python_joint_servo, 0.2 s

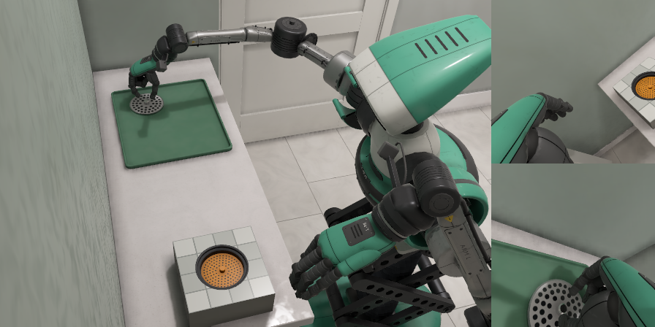R joints 112 63 -92 72 -106 64 -148, 666 -462 46, 1 1 -100, 94 -33 0, 16, tips 15 25 124, 15 69 125, 6 44 74, -10 40 66, -21 39 59. L joints 151 78 -79 99 96 -111 22, 400 397 325, 0 0 -100, -100 0 0, 96, tips 15 12 123, 21 -106 124, 4 -106 125, -13 -107 122, -28 -104 102. Torso joints 162. Base. Camera 648 807 1014, -16 -69 -71, -98 19 4
right.servo_j([1.954, 1.095, -1.609, 1.258, -1.855, 1.113, -2.578])
right.gripper.move(0.016)
right.move_thumb(0.015, 0.025, 0.124)
right.move_index(0.015, 0.069, 0.125)
right.move_middle(0.006, 0.044, 0.074)
right.move_ring(-0.010, 0.040, 0.066)
right.move_little(-0.021, 0.039, 0.059)
left.servo_j([2.629, 1.366, -1.374, 1.733, 1.671, -1.931, 0.390])
left.gripper.move(0.096)
left.move_thumb(0.015, 0.012, 0.123)
left.move_index(0.021, -0.106, 0.124)
left.move_middle(0.004, -0.106, 0.125)
left.move_ring(-0.013, -0.107, 0.122)
left.move_little(-0.028, -0.104, 0.102)
torso.move(0.162)
base.move(0.000, 0.000, 0.000)

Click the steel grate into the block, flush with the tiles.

right.servo_j([1.933, 1.104, -1.613, 1.265, -1.860, 1.089, -2.573])
right.gripper.move(0.010)
right.move_thumb(0.015, 0.030, 0.124)
right.move_index(0.015, 0.065, 0.125)
right.move_little(-0.021, 0.040, 0.058)
